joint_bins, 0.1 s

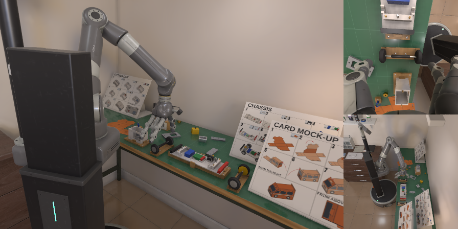R joints -29 34 -82 134 29 59 105, 326 -251 92, -1 -1 -100, -90 43 1, 150, tips 0 -87 175, 30 124 157, 0 86 178, -30 125 157. Torso joints 691. Base. Camera -641 -450 539, 93 15 -33, 19 -98 7

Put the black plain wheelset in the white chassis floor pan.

128 128 128 128 128 128 128 251 128 128 128 128 128 128 128 128 128 128 128 128 128 128 128 128
